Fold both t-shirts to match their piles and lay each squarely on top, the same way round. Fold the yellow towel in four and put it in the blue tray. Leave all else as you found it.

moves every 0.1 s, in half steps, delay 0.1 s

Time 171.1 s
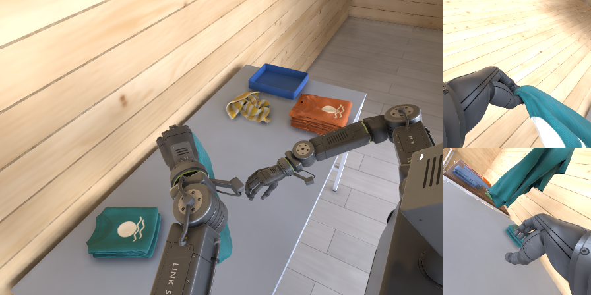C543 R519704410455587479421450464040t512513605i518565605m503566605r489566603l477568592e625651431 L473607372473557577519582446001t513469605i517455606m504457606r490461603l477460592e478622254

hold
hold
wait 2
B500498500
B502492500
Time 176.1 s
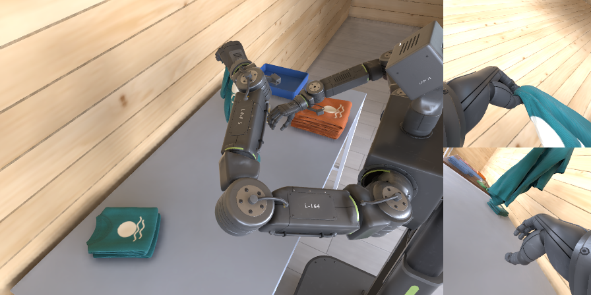C543 R546704496455587479421450464040t512513605i518565605m503566605r489566603l477568592e652651516 L500607458473557577519582446001t513469605i517455606m504457606r490461603l477460592e505622340

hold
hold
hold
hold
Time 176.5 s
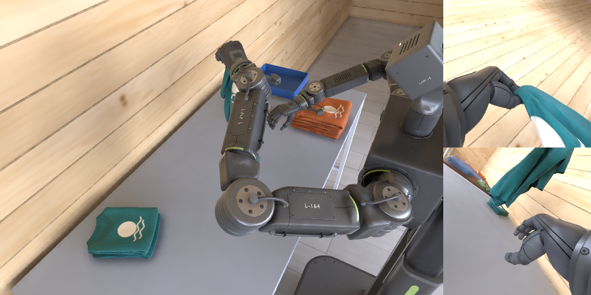C543 R546704496455587479421450464040t512513605i518565605m503566605r489566603l477568592e652651516 L500607458473557577519582446001t513469605i517455606m504457606r490461603l477460592e505622340

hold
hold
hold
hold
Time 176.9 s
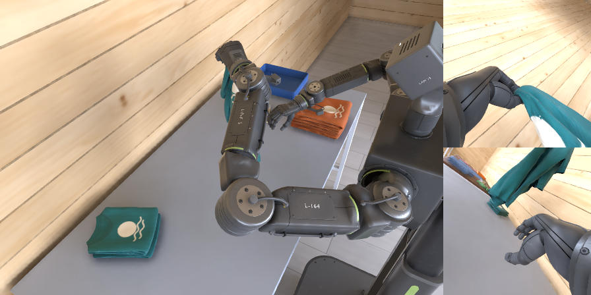C543 R546704496455587479421450464040t512513605i518565605m503566605r489566603l477568592e652651516 L500607458473557577519582446001t513469605i517455606m504457606r490461603l477460592e505622340

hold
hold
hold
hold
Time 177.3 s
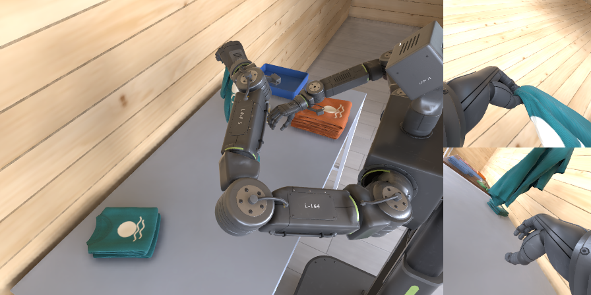C543 R546704496455587479421450464040t512513605i518565605m503566605r489566603l477568592e652651516 L500607458473557577519582446001t513469605i517455606m504457606r490461603l477460592e505622340

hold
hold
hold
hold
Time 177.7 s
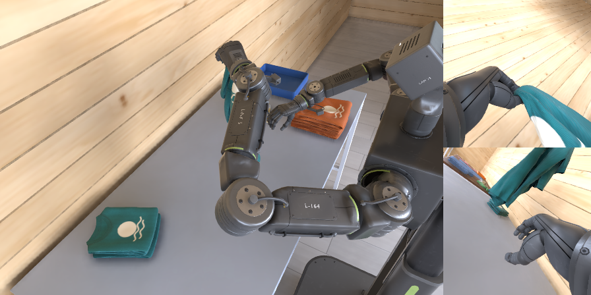C543 R546704496455587479421450464040t512513605i518565605m503566605r489566603l477568592e652651516 L500607458473557577519582446001t513469605i517455606m504457606r490461603l477460592e505622340

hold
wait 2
Re505514497
Re506528494
hold
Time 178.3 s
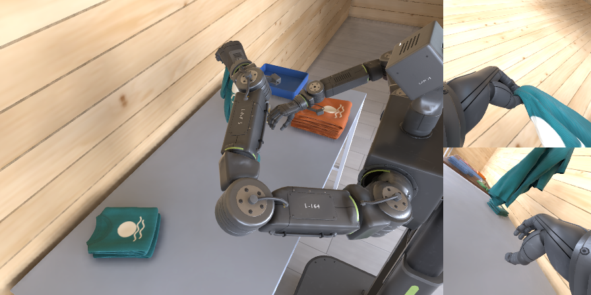C543 R546704496454587480421450464040t512513605i518565605m503566605r489566603l477568592e652652516 L500607458473557577519582446001t513469605i517455606m504457606r490461603l477460592e505622340

Re508530493
Re507536491
Re508538490
Re507542489
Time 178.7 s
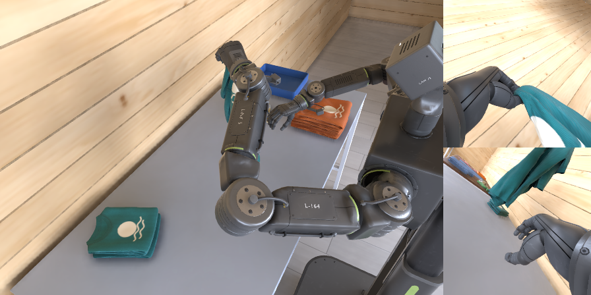C543 R546704495455587479421450464040t512513605i518565605m503566605r489566603l477568592e654656515 L500607458473557577519582446001t513469605i517455606m504457606r490461603l477460592e505622340

Re508546486
Re509552483
Re507560480
Re505570474
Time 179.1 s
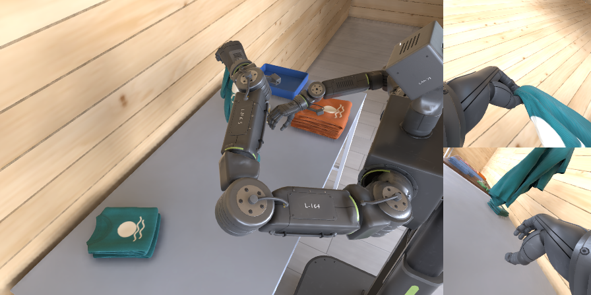C543 R546704495455587479421450464040t512513605i518565605m503566605r489566603l477568592e655663513 L500607458473557577519582446001t513469605i517455606m504457606r490461603l477460592e505622340

R503498501e506572471 L503500501500502500500
R514494508501500502500e511550475 L508504514500506500500
R526488517499498503500 L515508529500514500500
R536484525 L522514541500520500500
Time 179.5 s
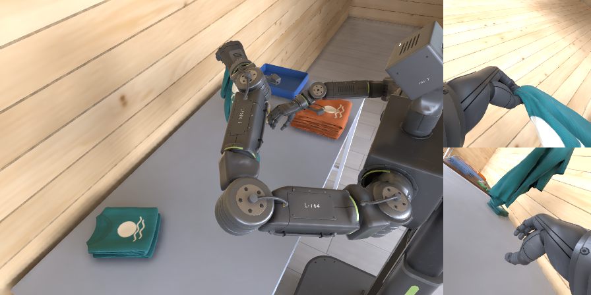C543 R546703496454587479421450464040t512513605i518565605m503566605r489566603l477568592e657673509 L501607459474557578518582445001t513469605i517455606m504457606r490461603l477460592e505623340

R541482529499496503500 L524518549500522500500
R544482532498496504500 L527522554502526499500
R547480533498496504500 L528524555502526499500
R551480535498496504500 L529526557502528499500
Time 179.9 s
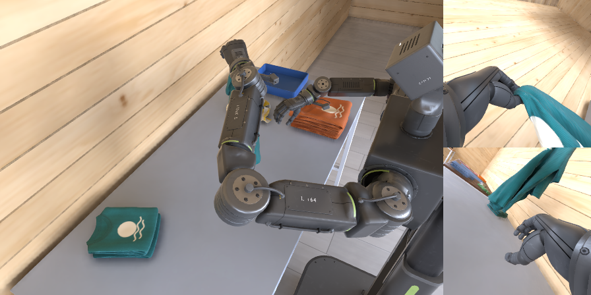C543 R553701501453585478423448463040t512513605i518565605m503566605r489566603l477568592e662672507 L505610468485558580511582443001t513469605i517455606m504457606r490461603l477460592e504623346

R552480537498494504500 L530528559501530502500
R555480537498494504500 L531530561501532502500
R556480539499494505500e526500485 L531532561500530500500
R556480539 L530534559502528499500
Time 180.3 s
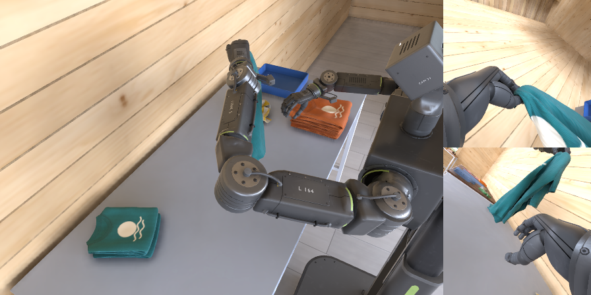C543 R561698507452584475425446462040t512513605i518565605m503566605r489566603l477568592e667671505 L510615478498558582501582442001t514469605i517455606m504457606r490462603l477460592e504623354

R556482539499494503500 L532536558502524499500
R554482540498494504500 L533538555502520499500
R553482538498494504500 L532540553500516500500
R551484539497492506500 L532542551500512500500
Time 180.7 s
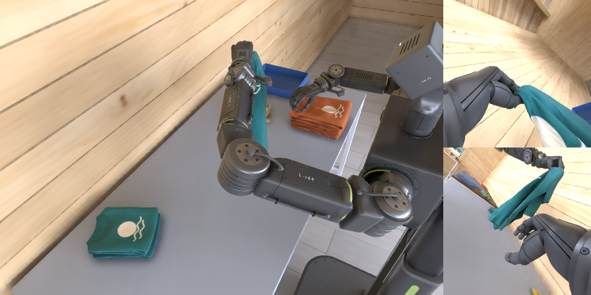C543 R570695514450583473428444460040t512513605i518565605m503566605r489566603l477568592e671672502 L515621488510557581494582443001t514469605i517455606m504457606r490462602l477460592e505620364

R548486539495490508500 L531544549500510500500
R542486540493488509500e493500504 L529542545500510500500
R538488540493488509500e491486512 L526540540500508500500
R534488538495490508500e489482516 L526538536501508502500
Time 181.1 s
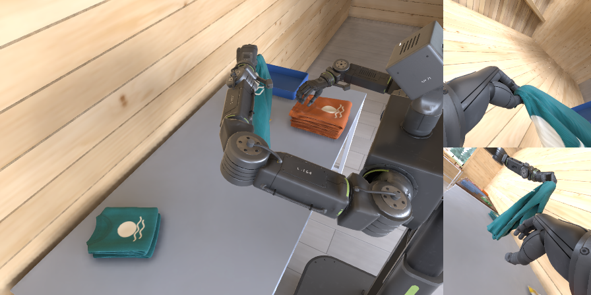C543 R577693521448579468432439458040t512513605i518565605m503566605r489566603l477568592e672674501 L520628496515558580490582443001t514469605i517455606m504457606r490462602l477460592e507624373

R529490534497492506500e488486514 L523534531501508502500
R521492520499494505500e490492511 L516524519
R512496509
hold
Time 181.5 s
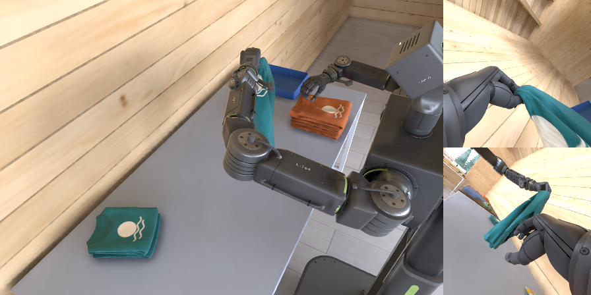C543 R581691526447577464437436457040t512513605i518565605m503566605r489566603l477568592e670672502 L524634502518557580487582444001t514469605i517455606m504457606r490462602l477460592e508627379

hold
hold
R501498497
hold
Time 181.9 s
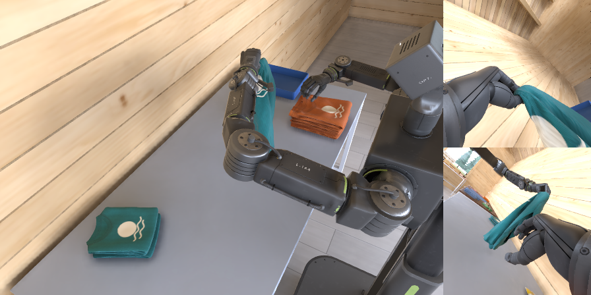C543 R582691527447577464437436456040t512513605i518565605m503566605r489566603l477568592e670672503 L524634502518557580487582444001t514469605i517455606m504457606r490462602l477460592e508627380

hold
hold
hold
hold
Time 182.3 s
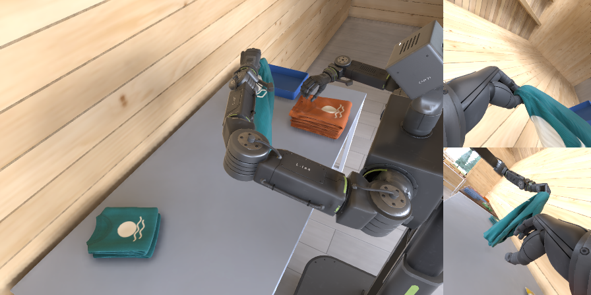C543 R582691527447577464437436456040t512513605i518565605m503566605r489566603l477568592e670672503 L524634502518557580487582444001t514469605i517455606m504457606r490462602l477460592e508627380

hold
hold
hold
hold
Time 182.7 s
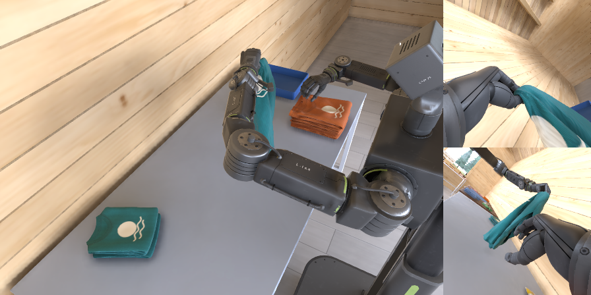C543 R582691527447577464437436456040t512513605i518565605m503566605r489566603l477568592e670672503 L524634502518557580487582444001t514469605i517455606m504457606r490462602l477460592e508627380

hold
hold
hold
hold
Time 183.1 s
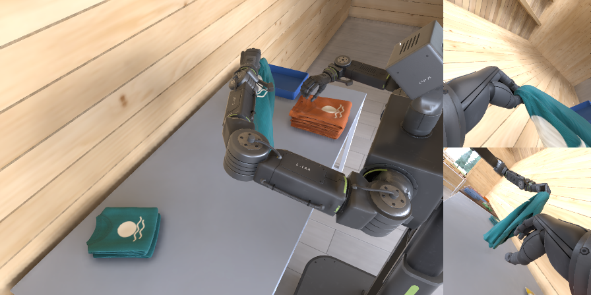C543 R582691527447577464437436456040t512513605i518565605m503566605r489566603l477568592e670672503 L524634502518557580487582444001t514469605i517455606m504457606r490462602l477460592e508627380

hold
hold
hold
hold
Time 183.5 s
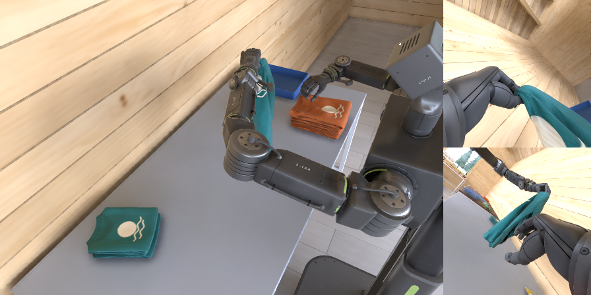C543 R582691527447577464437436456040t512513605i518565605m503566605r489566603l477568592e670672503 L524634502518557580487582444001t514469605i517455606m504457606r490462602l477460592e508627380

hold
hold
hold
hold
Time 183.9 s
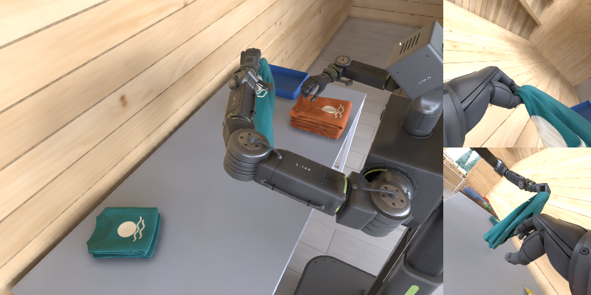C543 R582691527447577464437436456040t512513605i518565605m503566605r489566603l477568592e670672503 L524634502518557580487582444001t514469605i517455606m504457606r490462602l477460592e508627380

L500500496
L497514490
L494528485497502499500
L490542478497504499500
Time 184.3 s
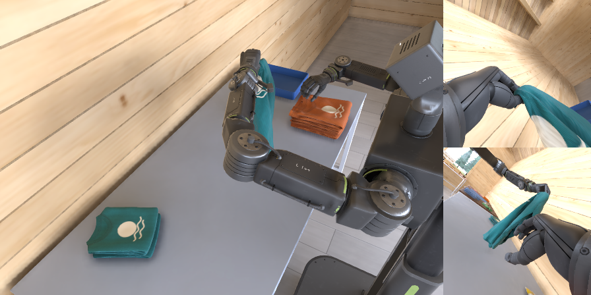C543 R582691527447577464437436456040t512513605i518565605m503566605r489566603l477568592e670672503 L523635501518557580487582444001t514469605i517455606m504457606r490462602l477460592e508628380

L487548475497506499500
L486552473498506501500
L487554470497506502500
L486556469
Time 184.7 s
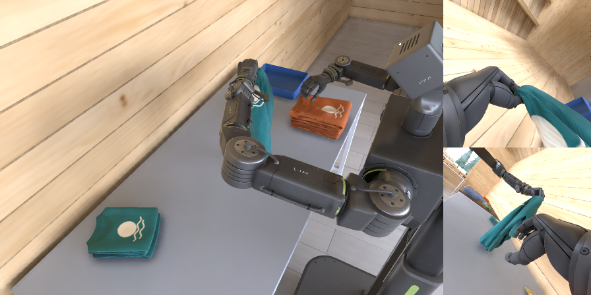C543 R582691527447577464437436456040t512513605i518565605m503566605r489566603l477568592e670672503 L521643498520559579486581443001t514469605i517455606m504457606r490462602l477460592e506631377

L485556467496506500500
L481558465496506500500
L481560465496506500500
L479560461494504501500
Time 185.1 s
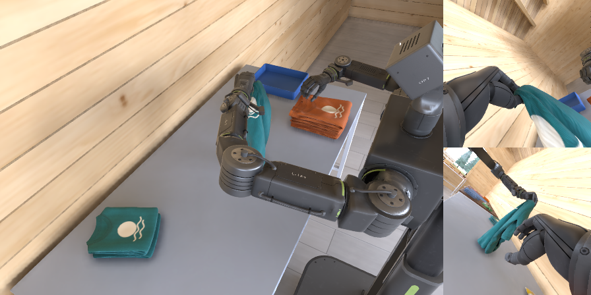C543 R582691527447577464437436456040t512513605i518565605m503566605r489566603l477568592e670672503 L519653493522560577484580442001t514469605i517455606m504457606r490462602l477460592e505634374

L480560458
L478560455494500501500
L475560454
L473558451495500503500
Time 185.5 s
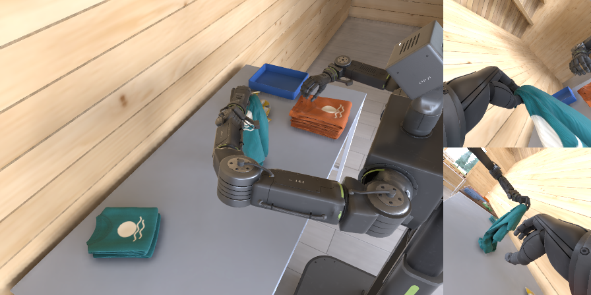C543 R582691527447577464437436456040t512513605i518565605m503566605r489566603l477568592e670672503 L515663487522563575483578440001t514469605i517455606m504457606r490462602l477460592e503637369

L472560449
L470560446495502503500
L470560446494502501500
L471560443494500501500
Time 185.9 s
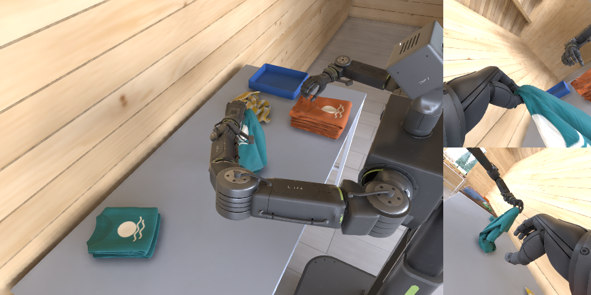C543 R582691527447577464437436456040t512513605i518565605m503566605r489566603l477568592e670672503 L510673479521565573481576438001t514469605i517455606m504457606r490462602l477460592e502641363

L470560441494500501500
L469558439494500501500
L466560439494500501500
L466560439494500501500
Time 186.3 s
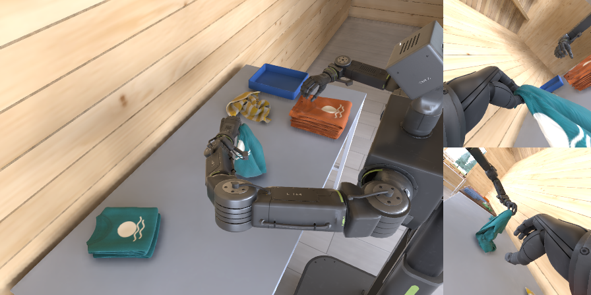C543 R582691527447577464437436456040t512513605i518565605m503566605r489566603l477568592e670672503 L505682470521567571481574435001t514469605i517455606m504457606r490462602l477460592e501643357

L466560439494500501500
L466558439494500501500
L466558439
L466558439494500501500
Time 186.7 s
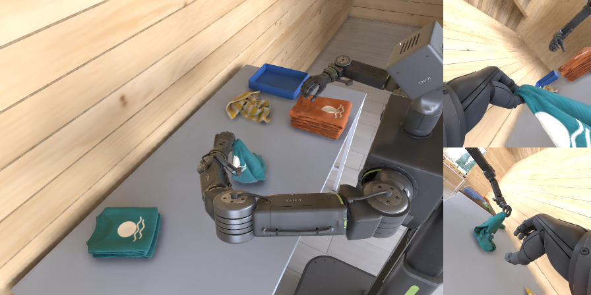C543 R582691527447577464437436456040t512513605i518565605m503566605r489566603l477568592e670672503 L499692461520570569480572433001t514469605i517455606m504457606r490462602l477460592e501646352

L467560440492500502500
L467558440490500503500
L470558441490502503500
L467558440490500503500
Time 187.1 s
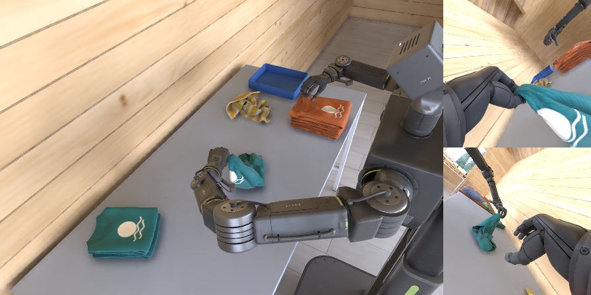C543 R582691527447577464437436456040t512513605i518565605m503566605r489566603l477568592e670672503 L494702451520573566480569430001t514469605i517455606m504457606r490462602l477460592e501649348

L467558440490500503500
L467556440490500503500
L468554442490500503500
L468552442490500503500
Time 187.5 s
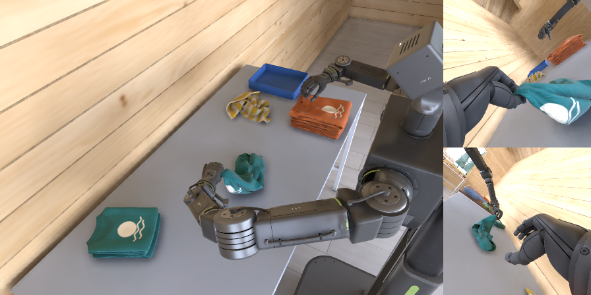C543 R582691527447577464437436456040t512513605i518565605m503566605r489566603l477568592e670672503 L488712442518576562478565427001t514469605i517455606m504457606r490462602l477460592e501651345

L468550442490500503500
L468548442490500503500
L469546444490500503500
L469542444490500503500e504522491
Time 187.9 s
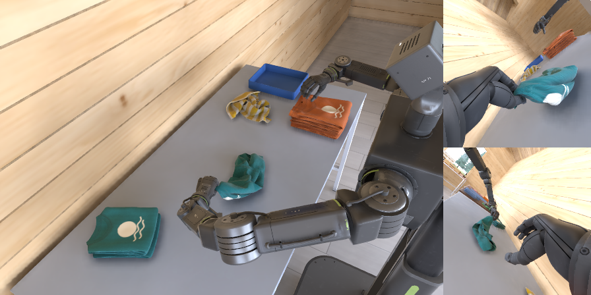C543 R582691527447577464437436456040t512513605i518565605m503566605r489566603l477568592e670672503 L483720433517579558477561424000t514469605i517455606m504457606r490462602l477460592e502654343

L470538446488500503500e505524488
L470536446488500503500e506520490
L470532446486500504500
L470532446484500505500
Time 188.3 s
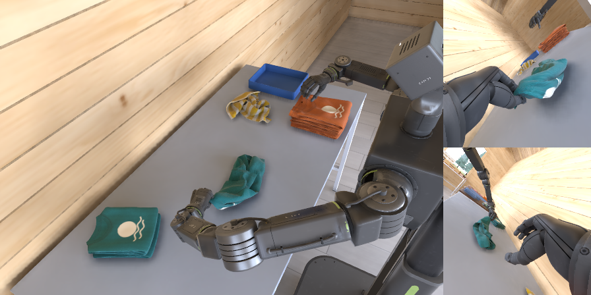C543 R582691527447577464437436456040t512513605i518565605m503566605r489566603l477568592e670672503 L478727424516583553477556420000t514469605i517455606m504458606r490462602l477460592e503657341

L471530447484500505500e503512494
L472526449485500506500
L473524451487500505500
L475522454487500505500
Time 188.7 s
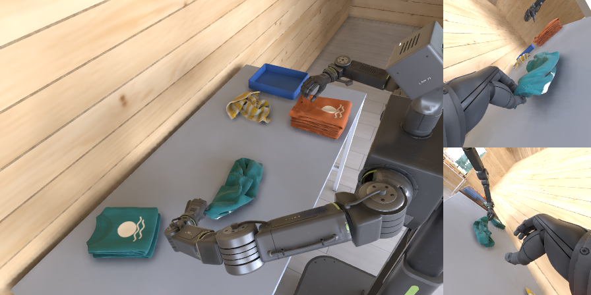C543 R582691527447577464437436456040t512513605i518565605m503566605r489566603l477568592e670672503 L473732416514588546475548416000t514470605i517455606m504458606r490462602l477460592e503659340

L476520459488500503500
L484514470
hold
hold
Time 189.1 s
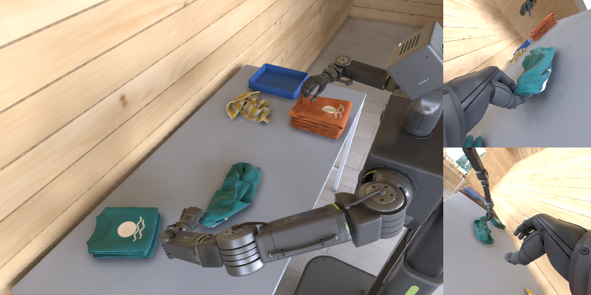C543 R582691527447577464437436456040t512513605i518565605m503566605r489566603l477568592e670672503 L469735410513590541474543413000t514470605i517455606m504458606r490462602l477460592e503660340

L501498497498500501500
L501498497
hold
R493498492501500497500t500501500r500498500l500498500
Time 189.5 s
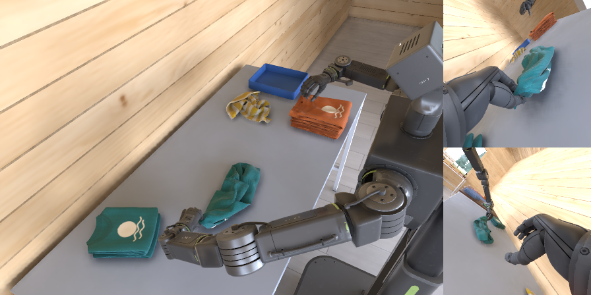C543 R582691527447577464437436456040t512513605i518565605m503566605r489566603l477568592e670672503 L469735409512591540474542413000t514470605i517455606m504458606r490462602l477460592e503660340

R475498482501500495500t501507499i500497500m500499500
R455498471505500492500t500502500i500499500
R438498462508500490500t500504500i500498500
R430500456509500488500t500498500m500498500e476470526
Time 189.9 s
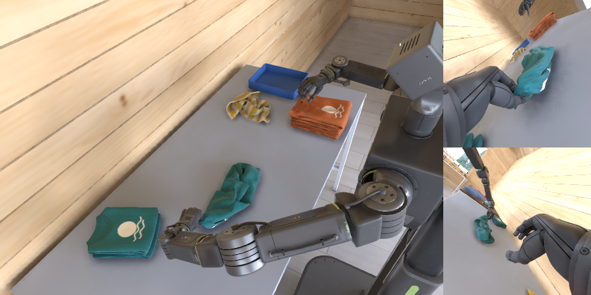C543 R577691524449579465435438455035t513517604i518564605m503565605r489564603l477566592e669671504 L469735409512591540474542413000t514470605i517455606m504458606r490462602l477460592e503660340

R423502452511500487500
R420502447511502487500t500498500
R416504448512502486500
R414506444511502484500
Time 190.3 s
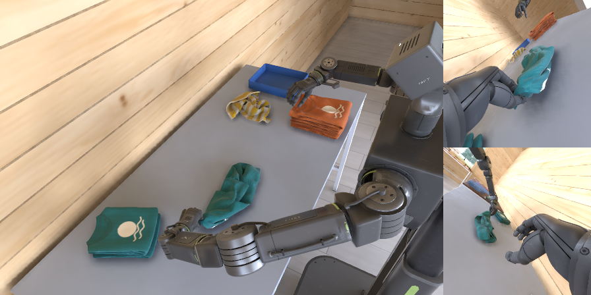C543 R565692517456584469431446452035t513515604i518563605m503563605r489564603l477566592e664667508 L469735409512591540474542413000t514470605i517455606m504458606r490462602l477460592e503660340

R408506443511500484500
R405508442511500484500
R403508439514500485500
R401510438514500485500
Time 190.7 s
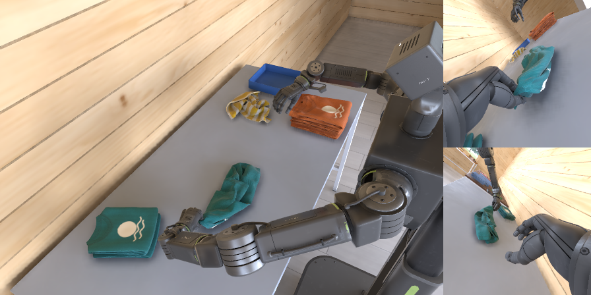C543 R551694508465590474426456449035t513515604i518563605m503563605r489564603l477566592e654670511 L469735409512591540474542413000t514470605i517455606m504458606r490462602l477460592e503660340

R402510437514500485500
R402512437511500487500
R403516439510498489500
R404522440509496492500
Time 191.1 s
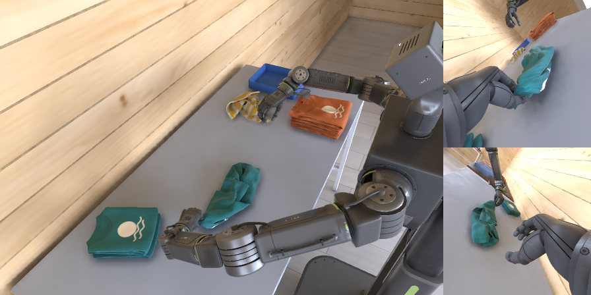C543 R535697499473594480423467446035t513515604i518563605m503563605r489564603l477566592e638675512 L469735409512591540474542413000t514470605i517455606m504458606r490462602l477460592e503660340

R407526441509494492500
R409530440508494493500
R413534442508496493500
R415536443508496493500
